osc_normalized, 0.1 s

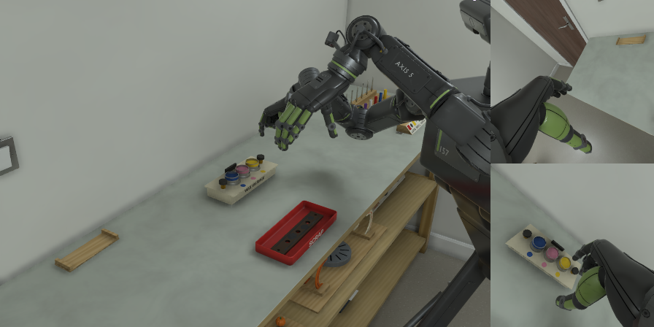R 377 -498 198, 0 -1 -100, 65 -76 1, 51, tips 15 2 124, 15 92 126, 6 43 74, -10 40 66, -21 39 59. L 534 44 451, 0 0 -100, -100 0 0, 96, tips 15 12 123, 21 -106 124, 4 -106 125, -13 -107 122, -28 -104 102. Base. Camera 965 909 885, -29 -84 -46, -95 33 0

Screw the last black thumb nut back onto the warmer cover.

[-0.067, 0.000, 0.030, -0.001, 0.001, -0.029, -0.06, 0.000, 0.000, 0.000, 0.000, 0.000, 0.000, 0.000, 0.000, 0.000, 0.000, 0.000, 0.000, 0.000, 0.000, 0.000, 0.000, 0.000, 0.000, 0.000, 0.000, 0.000, -1.00, 0.000, 0.000, 0.000, 0.000, 0.000, 0.000, 0.000, 0.000, 0.000, 0.000, 0.000, 0.000, 0.000, 0.000, 0.000, 0.000, 0.000, 0.000]
